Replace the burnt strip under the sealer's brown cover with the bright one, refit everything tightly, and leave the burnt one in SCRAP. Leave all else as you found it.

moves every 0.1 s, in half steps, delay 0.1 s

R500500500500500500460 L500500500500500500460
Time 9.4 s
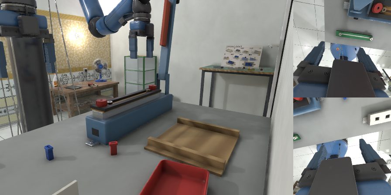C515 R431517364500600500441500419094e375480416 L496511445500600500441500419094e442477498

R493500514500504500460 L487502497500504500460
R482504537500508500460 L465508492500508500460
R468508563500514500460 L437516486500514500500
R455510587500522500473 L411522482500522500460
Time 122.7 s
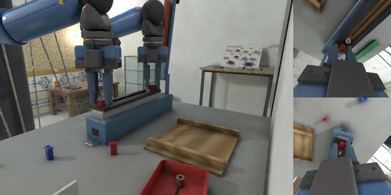C515 R474534362500600500400500509023e396488377 L506534410501600500400501509025e444481460

R500500500500390500500 L500498500500390500500
R500498500500388500500 L500498500500388500500
R498498500500388500500 L500500500500388500500
R498500500500388500500 L500500502500388500500
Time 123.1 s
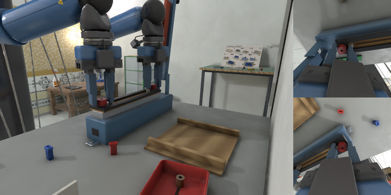C515 R474534362500600500424500435031e396488377 L506534409500600501424501435032e445481460

R500500500500388500500 L500498500500388500500
R500500500500388500500 L500498500500388500500
R500500500500388500500 L500500500500388500500
R500498500500388500500 L500500500500388500500
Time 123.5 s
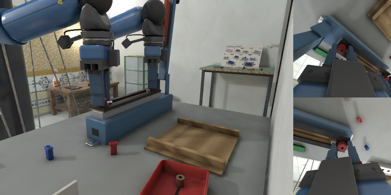C515 R474534362501600500501500400031e396488377 L506534409500600501500501400032e445481460

R500498500498388500500 L500498500500388498500
R500500500498388500500 L498498500500388498500
R500500500500388500500 L498500500500388500500
R500498500500388500500 L500500500500388500500
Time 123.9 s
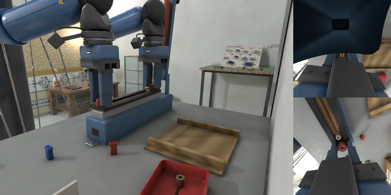C515 R474534362500600500577500436031e396488377 L506534409500600500576500435032e445481460

R500498500500388500500 L500500500500388500500
R500500500500388500500 L500500500500388500500
R500500500500388500500 L500500500500388500500
R498500500500396500500 L500498500500396498500
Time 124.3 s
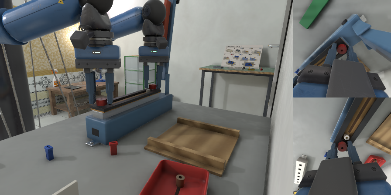C515 R474534362500600500600500506031e396488377 L506534409499600500600501505032e445481460

R500498500500436500500 L500498500500436498500
R500498500 L500500500500478500500
hold
R500500500500500500500
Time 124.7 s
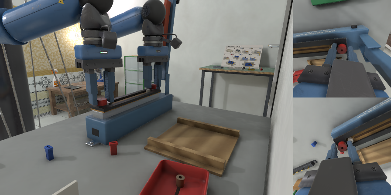C515 R474534362500600500578500562031e397488377 L506534409500600500579500562032e445481460

hold
R500500500500500500489 L498498500500502500489
R500500500500504500500 L498498500500504500500
R500500500500514500500 L500500500500512500500
R500500500500552500500 L500500500500552500500
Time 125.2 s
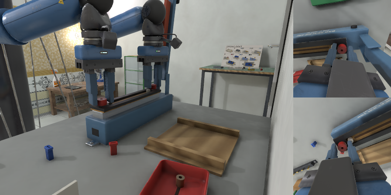C515 R474534362500600500578500562031e397488377 L506534409500600500579500561032e445481460

R500500500500592500500 L500500500500592500500
R500500500500608500500 L500500500500608500500
R500500500500612500495 L500500500500612500494
R500500500500612500500 L500500500500612500500
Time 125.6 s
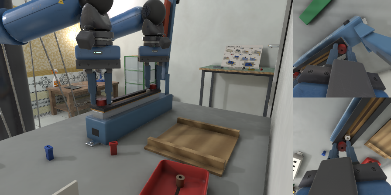C515 R474534362500600500600500507024e397488377 L506534409500600500600500506025e445481460

R500500500500612500500 L500500500500612500500
R500500500500614500500 L500500500500612500500
R500500500500612500500 L500500500500612500500
R500500500500612500500 L500500500500614500500
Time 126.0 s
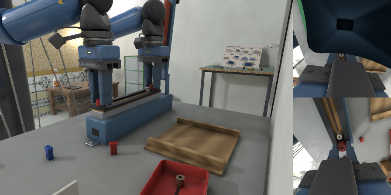C515 R474534362500600500570500428024e396488377 L506534409500600500570500428025e445481460

R500500500500612500500 L500500500500614500500
R500500500500612500500 L500500500500612500500
R500500500500614500500 L500500500500612500500
R500500500500612500500 L500500500500612500500
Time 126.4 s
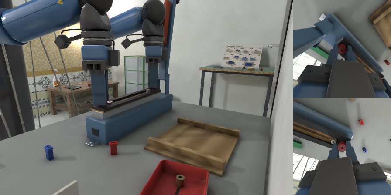C515 R474534362500600500491500400024e396488377 L506534409500600500490500400025e445481460

R500500500500612500500 L500500500500612500500
R500500500500612500500 L500500500500612500500
R500500500500612500500 L500500500500612500500
R500500500500612500500 L500500500500612500500
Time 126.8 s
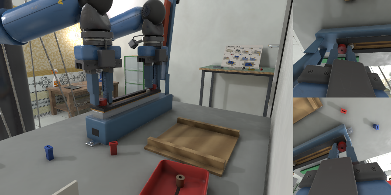C515 R474534362500600500418500442024e396488377 L506534409500600500418500443025e445481460

R500500500500606500500 L500502500500604500500
R500500500500566500500 L500500500500564500500
L500500500500522500500
hold
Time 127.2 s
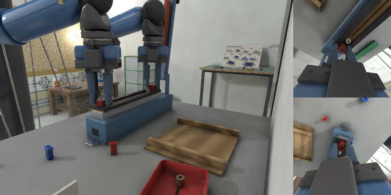C515 R474534362500600500400500510024e396488377 L506534409500600500400500509025e445481460

hold
R500500500500498500510 L500500500500498500510
R500500500500486500508 L500500500500488500507
R500500500500448500500 L500500500500448500500
R500500500500408500500 L500500500500406500500
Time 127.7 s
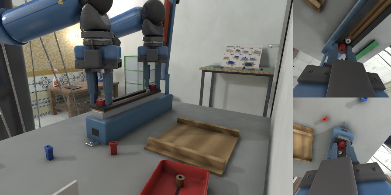C515 R474534362500600500400500506024e396488377 L506534409500600500400500507025e445481460

R500500500500390500500 L500500500500390500500
R500500500500388500500 L500500500500388500500
R500498500500388500500 L500500500500388500500
R498498500500388500500 L500500500500388500500
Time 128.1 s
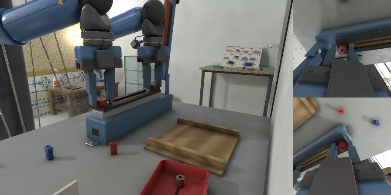C515 R474534362500600500424500435032e396488377 L506534409500600500424500435035e445481460

R500500500500388500500 L500498500500388500500
R500500500500388500500 L500498500500388500500
R500500500500388500500 L500498500500388500500
R500500500498388500500 L500500500500388500500
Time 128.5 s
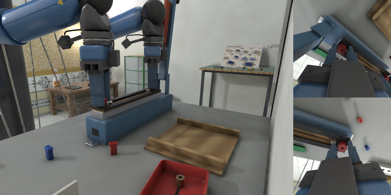C515 R474534362500600501501501400032e396488377 L506534409500600500500500400032e445481460

R500498500498388500500 L500500500500388500500
R500498500500388500500 L500500500500388500500
R500500500500388500500 L500498500500388500500
R500500500500388500500 L500498500500388500500
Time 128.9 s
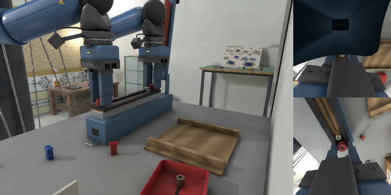C515 R474534362500600500577500436032e396488377 L506534409500600500576501435032e445481460

R498500500500388500500 L500498500500388500500
R500500500500388500500 L498500500500388498500
R500498500500388500500 L498500500500388498500
R500498500500396500500 L500500500500396500500
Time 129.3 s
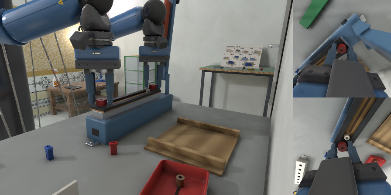C515 R474534362500600500600500506032e396488377 L506534409499600500600501505032e445481460

R500500500500436500500 L500500500500436500500
R500500500500478500500 L500500500500478500500
hold
hold
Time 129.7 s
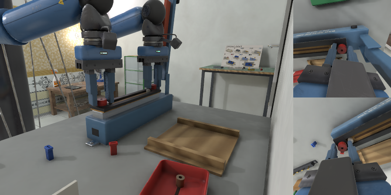C515 R474534362500600500578500562032e396488377 L506534409500600500578500562032e445481460

R498500500500504500488 L500498500500504500489
R500500500500514500500 L500498500500514500500
R500500500500552500500 L500500500500552500500
R500500500500592500500 L500500500500592500500
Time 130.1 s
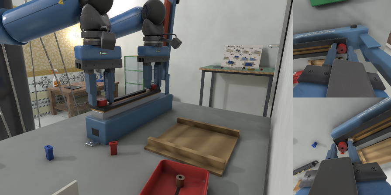C515 R474534362500600500581500559032e396488377 L506534409500600500581500558028e445481460

R500500500500608500500 L500500500500608500500
R500500500500612500500 L500500500500612500500
R500500500500612500500 L500500500500612500496
R500500500500612500494 L500500500500612500500
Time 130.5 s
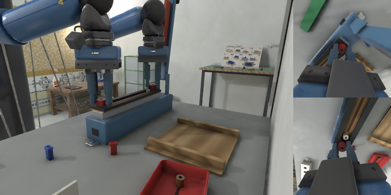C515 R474534362500600500600500496025e396488377 L506534409500600500600500495024e445481460

R500500500500612500500 L500500500500612500500
R500500500500612500500 L500500500500612500500
R500500500500614500500 L500500500500614500500
R500500500500612500500 L500500500500612500500
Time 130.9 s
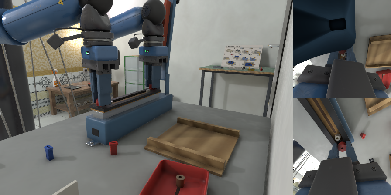C515 R474534362500600500553500415025e396488377 L506534409500600500553500415023e445481460

R500500500500612500500 L500500500500612500500
R500500500500612500500 L502500500500612500500
R500500500500612500500 L502500500500614500500
R500500500500612500500 L502500500500612500500
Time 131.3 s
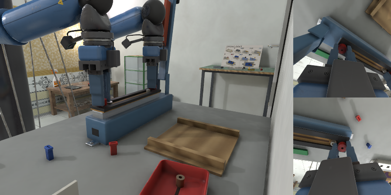C515 R474534362500600500470500405025e396488377 L506534409500600500469500405023e445481460

R500500500500614500500 L502500500500612500500
R500500500500614500500 L502500500500612500500
R500500500500612500500 L500500498500612500500
R500500500500604500500 L500500498500604500500
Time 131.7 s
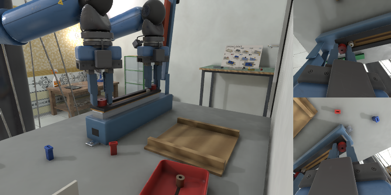C515 R474534362500600500408500462025e396488377 L506534410500600500408500462023e445481460

R500500500500564500500 L500500498500566500500
R500500500500522500500
hold
L500500498500500500500
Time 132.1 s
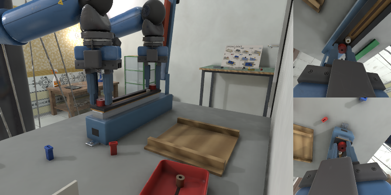C515 R474534362500600500401500511025e396488377 L506534410500600500401500511023e445481460

hold
R500500500500498500510 L500500498500498500510
R500500500500496500507 L500500498500496500508
R500500500500486500500 L500500498500486500500
R500500500500448500500 L500500498500448500500
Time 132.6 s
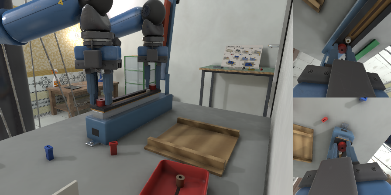C515 R474534362500600500400500510025e396488377 L506534410500600500401500511023e445481460

R500500500500408500500 L500500498500408500500
R500498500500392500500 L500500500500390500500
R500498500500388500500 L500500502500386500500
R498500500500388500500 L500498502500388500500
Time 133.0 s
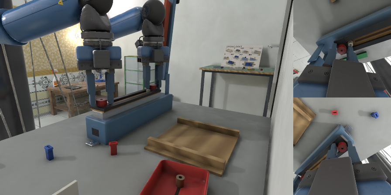C515 R474534362500600500412500452032e396488377 L506534409500600500412500453031e445481460

R498500500500388500500 L500498500500388500500
R500498500500388500500 L500500500500388500500
R500498500500388500500 L498500500500388500500
R500500500500388500500 L500498500500388500500
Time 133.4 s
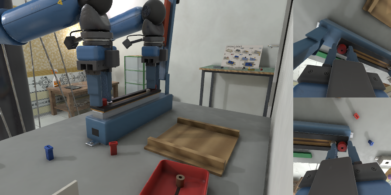C515 R474534362500600500469500405032e396488377 L506534409500600500468500405031e445481460

R500500500500388500500 L500500500500388500500
R500500500500388500500 L500500500500388500500
R500500500498388500500 L500500500500388500500
R500498500498388500500 L500498500500388500500
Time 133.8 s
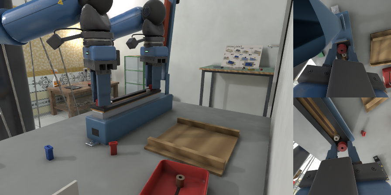C515 R474534362500600501561500421032e396488377 L506534409500600500560500420031e445481460

R500498500500388500500 L500498500500388500500
R500500500502388500500 L500498500500388500500
R500500500500388500500 L500500500500388500500
R500498500500388500500 L498500500500388498500
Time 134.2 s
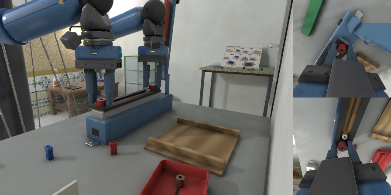C515 R474534362500600500600500495032e396488377 L506534409499600500600501495031e445481460

R500498500500394500500 L498500500500394498500
R500500500500436500500 L500500500500436500500
R500500500500478500500 L500500500
L500498500500496500500
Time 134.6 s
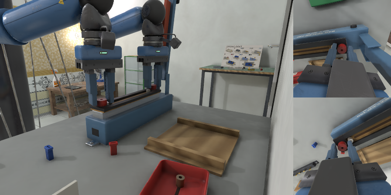C515 R474534362499600500579500561032e397488377 L506534409500600500579500561031e445481460

hold
hold
R498500500500504500489 L500500500500504500489
R498500500500514500500 L500500500500514500500
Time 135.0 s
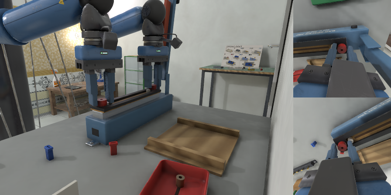C515 R474534362500600500578500563032e397488377 L506534409500600500578500562031e445481460

R500500500500552500500 L500500500500552500500
R500498500500592500500 L498500500500592500500
R500498500500608500500 L500500500500610500500
R500500500500612500500 L500500500500612500500
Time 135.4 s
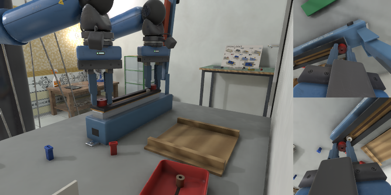C515 R474534362500600500596500528024e397488377 L506534409500600500596500528024e445481460

R500500500500612500500 L500500500500612500496
R500500500500612500496 L500500500500612500500
R500500500500612500500 L500500500500612500500
R500500500500612500500 L500500500500612500500
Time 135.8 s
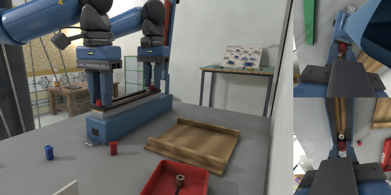C515 R474534362500600500584500445023e396488377 L506534409500600500583500445024e445481460

R500500500500612500500 L500500500500612500500
R500500500500614500500 L500500500500614500500
R500500500500612500500 L500500500500612500500
R500500500500612500500 L500500500500612500500
